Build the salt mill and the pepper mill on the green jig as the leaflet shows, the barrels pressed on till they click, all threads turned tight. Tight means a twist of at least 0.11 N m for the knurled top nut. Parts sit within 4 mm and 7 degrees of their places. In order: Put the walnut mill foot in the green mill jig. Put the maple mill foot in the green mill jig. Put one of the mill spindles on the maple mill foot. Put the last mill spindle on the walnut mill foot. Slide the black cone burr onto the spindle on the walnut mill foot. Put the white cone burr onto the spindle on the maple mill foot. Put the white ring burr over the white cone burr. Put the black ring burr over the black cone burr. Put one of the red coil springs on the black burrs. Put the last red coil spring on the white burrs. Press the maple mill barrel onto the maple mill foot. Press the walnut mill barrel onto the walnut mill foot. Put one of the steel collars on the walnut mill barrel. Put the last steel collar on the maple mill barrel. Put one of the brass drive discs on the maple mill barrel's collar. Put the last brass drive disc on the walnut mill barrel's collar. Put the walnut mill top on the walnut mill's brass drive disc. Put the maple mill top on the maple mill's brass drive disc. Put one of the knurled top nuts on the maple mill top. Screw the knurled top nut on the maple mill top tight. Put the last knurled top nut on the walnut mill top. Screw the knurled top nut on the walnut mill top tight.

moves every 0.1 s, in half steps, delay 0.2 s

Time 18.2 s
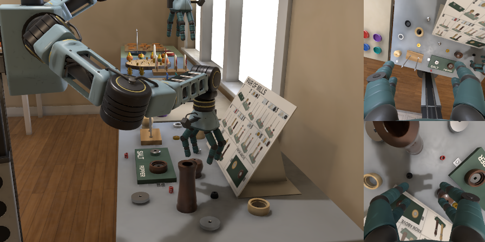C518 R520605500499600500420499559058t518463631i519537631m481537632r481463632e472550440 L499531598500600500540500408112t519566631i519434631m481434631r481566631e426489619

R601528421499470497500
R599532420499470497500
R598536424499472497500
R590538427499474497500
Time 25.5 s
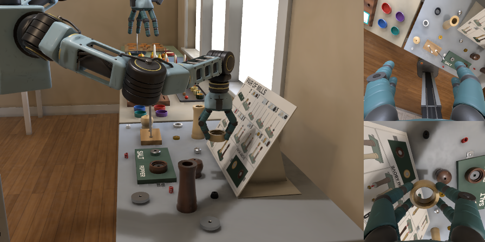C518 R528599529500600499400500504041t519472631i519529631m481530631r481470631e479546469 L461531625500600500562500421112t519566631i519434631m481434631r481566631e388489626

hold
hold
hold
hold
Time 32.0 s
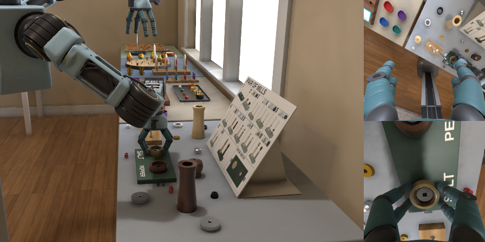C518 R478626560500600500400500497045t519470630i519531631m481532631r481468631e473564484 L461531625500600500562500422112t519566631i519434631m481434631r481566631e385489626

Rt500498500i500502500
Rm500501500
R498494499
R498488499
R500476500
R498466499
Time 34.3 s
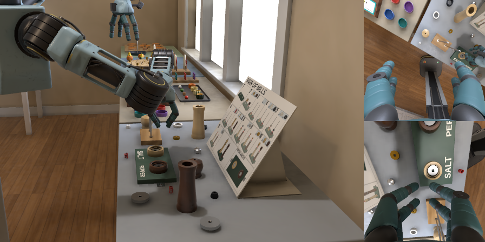C518 R486602569500600500400500495019t519482631i519518630m481518630r481482630e478557494 L441536630501600500562500422112t519566631i519434631m481434631r481566631e365489639

R504410586501496498500e509424592 L373532524
R493416595501496498500t500491503e498420599 L373530526
R486420601i500507502e484422607 L373530526
R483422604503496499500t500499500 L375530525
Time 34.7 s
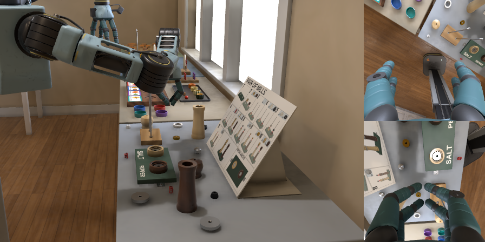C518 R490586581500600500400500492009t519485630i519511629m481512629r481488629e481546507 L421541634501600500562500422112t519566631i519434631m481434631r481566631e345494645

R481424605503496499500 L382530523
R475428603r500499500 L394526521
R461440596501496498500 L419520514
R444456591 L446512509
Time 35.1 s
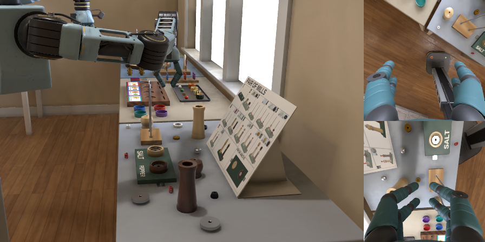C518 R487573599500600500400499490019t519482631i519518631m481517631r481483631e477534524 L401546639501600500562499422112t519566631i519434631m481434631r481566631e325504647

R426476580503496499500 L472506503
R417494569503496499500
R425510552
R441522537
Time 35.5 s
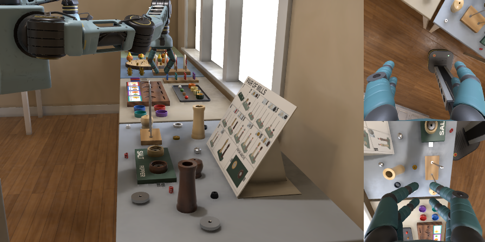C518 R479565614500600499401500488020t519482631i519518631m481517631r481482631e466525540 L390549641500600500562500422112t519566631i519434631m481434631r481566631e316511645

R464524519
R482520509
R494512500
R497506497
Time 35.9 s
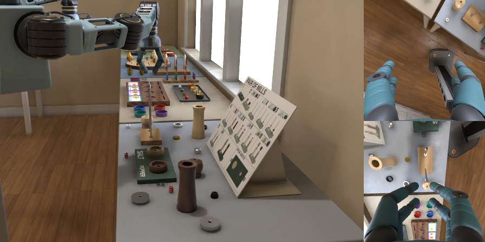C518 R469567622500600500401500487020t519482631i519518631m481517631r481482631e458525547 L390549641500600500562500422112t519566631i519434631m481434631r481566631e316512645

hold
hold
hold
hold
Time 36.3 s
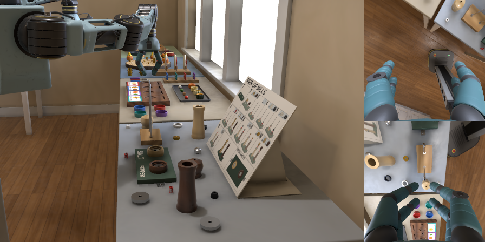C518 R468569623500600500401500487020t519482631i519518631m481517631r481482631e458526547 L390549641500600500562500422112t519566631i519434631m481434631r481566631e316512645

hold
R501500492 L498498495
L498496493
hold
L499498496
hold
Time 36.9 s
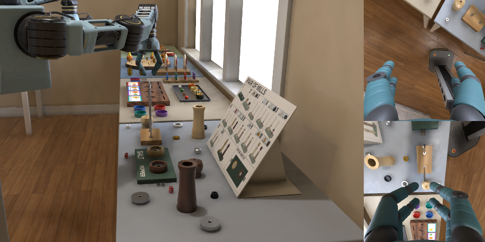C518 R468569622500600500401500487020t519482631i519518631m481517631r481482631e458526547 L390549641500600500562500422112t519566631i519434631m481434631r481566631e315512645

hold
R499506496
R499514496
R500526494
R499536496
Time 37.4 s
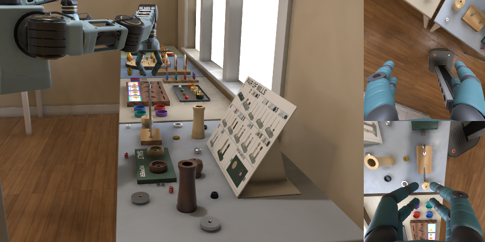C518 R468570622500600500401500487020t519482631i519518631m481517631r481482631e458526547 L390549641500600500562500422112t519566631i519434631m481434631r481566631e315512645

R499544496
R499548496
R499550496
R500548494
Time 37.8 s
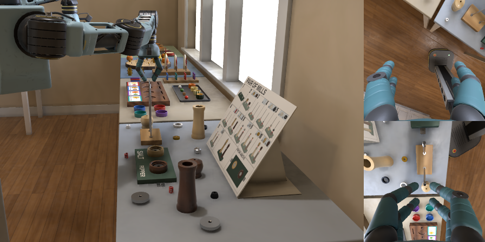C518 R468576622500600500401500487020t519482631i519518631m481517631r481482631e459529546 L390549641500600500562500422112t519566631i519434631m481434631r481566631e315512645

R500540494
R499530496
hold
hold
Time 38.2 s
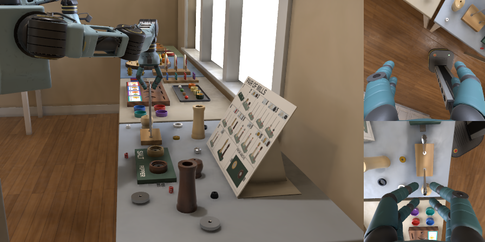C518 R468583622500600500401500487020t519482631i519518631m481517631r481482631e459533545 L390549641500600500562500422112t519566631i519434631m481434631r481566631e315512645

hold
R498500495
hold
hold
hold
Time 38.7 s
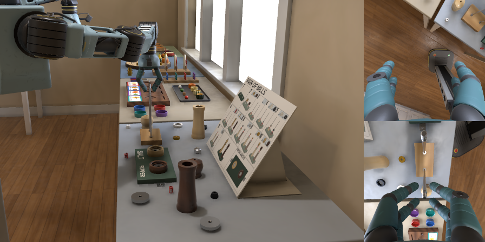C518 R468585622500600500401500487020t519482631i519518631m481517631r481482631e459534545 L390549641500600500562500422112t519566631i519434631m481434631r481566631e315512645

Rt500505500i500495500m500495500r500505500
hold
Rt500505500i500495500m500494500r500505500
Rt500505500i500495500m500494500r500505500
Rt500505500i500495500m500494500r500505500
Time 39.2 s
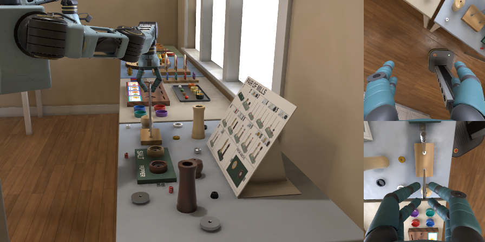C518 R468585622500600500401500487012t519486631i519514631m481514631r481486631e459534545 L390549641500600500562500422112t519566631i519434631m481434631r481566631e315512645

Rt500505500i500495500m500494500r500505500
Rt500505500i500495500m500494500r500505500
Rt500500499i500500499r500505500
Rt500503498i500494497m500496498r500504498
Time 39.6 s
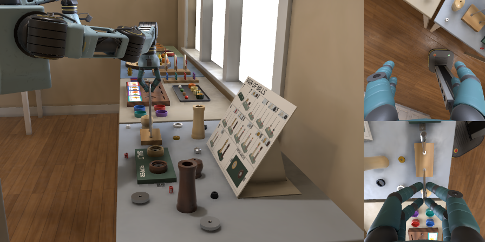C518 R468585622500600500401500487003t519491631i519510632m481507631r481491631e459534545 L390549641500600500562500422112t519566631i519434631m481434631r481566631e315512645

Rt500504498i500492497m500495497r500505497
Rr500505497
Rt500505499
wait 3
R499496496t500507497i500488495m500491496r500509496
R499490496t500511495i500483492m500485493r500514493
R499478496i500483491m500485492r500515492
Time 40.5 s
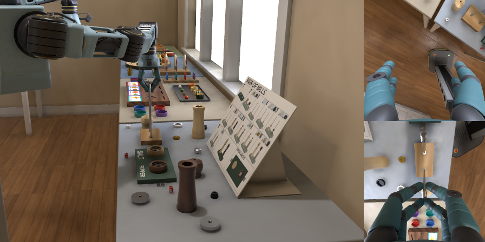C518 R468585622500600500401500487002t519491631i519509632m481505631r481493631e459534545 L390549641500600500562500422112t519566631i519434631m481434631r481566631e315512645

R499468496i500482491m500485492r500515492
R502458494t500510496i500485493m500487494r500513494
R506454489500498500500t500509496i500487494m500489494r500511495
R521458471t500510496i500485493m500487494r500513494
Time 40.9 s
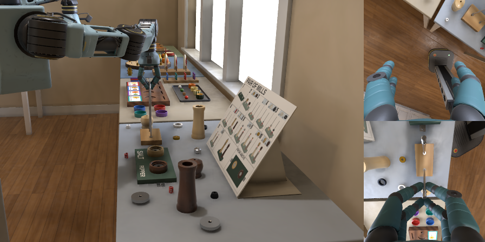C518 R468582622500600500401500487000t518492631i519509631m481504631r481494630e459533545 L390549641500600500562500422112t519566631i519434631m481434631r481566631e315512645

R538464452t500511495i500483492m500486492r500514493
R559474427m500485492r500515493
R570482408e568516424
R570488395e568522411
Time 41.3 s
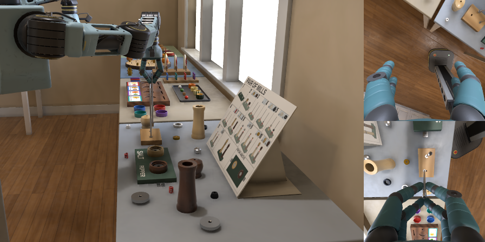C518 R472575618500600500401501486000t518492631i519509631m481504631r481493630e463530542 L390549641500600500562500422112t519566631i519434631m481434631r481566631e315512645

R560488387r500515492
R532488382497498501500e560506392
R502486376e557488384
R476488373497498501500e549484377
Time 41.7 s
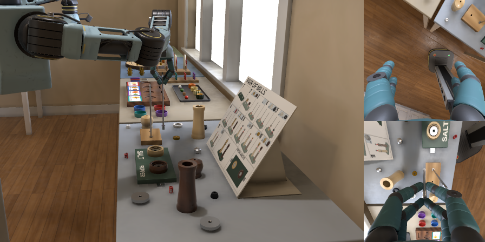C518 R483573602500600501401500486000t519492631i519509631m481504631r481494631e475533528 L390549641500600500562500422112t519566631i519434631m481434631r481566631e315512645

R461490374e538478382
R459500391e526482401
R465510412497498503500
R475514443
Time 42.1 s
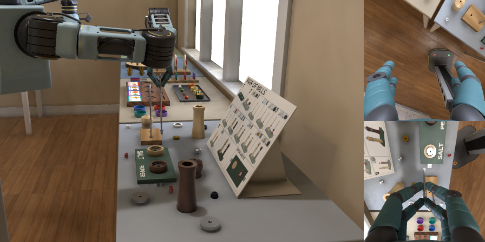C518 R480571582501600501401501485000t519492631i519509631m481504631r481494630e484532509 L390549641500600500562500422112t519566631i519434631m481434631r481566631e315512645

R486514468
R492510487
Rt500508496i500487494m500490495r500510495
Rt500505498i500491496m500494497r500506497
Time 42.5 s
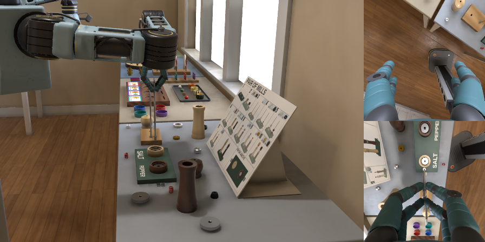C518 R477573573500600500401500484000t518492631i519509631m481504631r481494630e486531498 L390549640500600500562500422112t519566631i519434631m481434631r481566631e315512645

hold
hold
hold
hold
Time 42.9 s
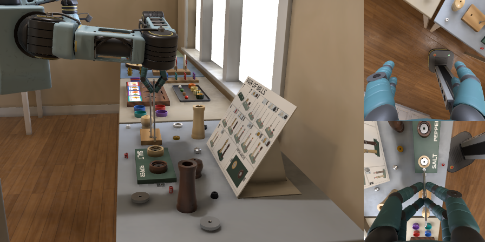C518 R476574573500600500401500484001t519491631i519509631m481505631r481493631e486531498 L390549641500600500562500422112t519566631i519434631m481434631r481566631e315512645

R500500500 L499498497
hold
hold
hold
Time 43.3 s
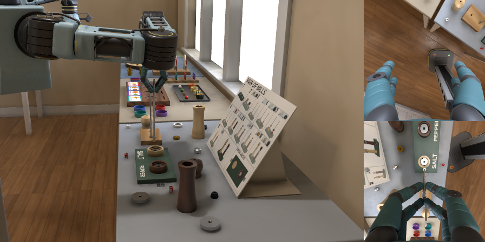C518 R476574573500600500401500484001t519491631i519509631m481505631r481493631e486531498 L390549641500600500562500422112t519566631i519434631m481434631r481566631e315512645

hold
R500500494
R499502489
R501504485
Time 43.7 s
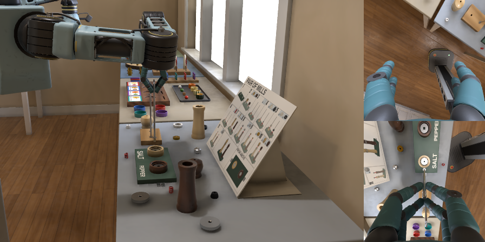C518 R476574573500600500401500484001t519491631i519509631m481505631r481493631e486531498 L390549641500600500562500422112t519566631i519434631m481434631r481566631e315512645

R500504483
R500504483
R501504485
R501504485
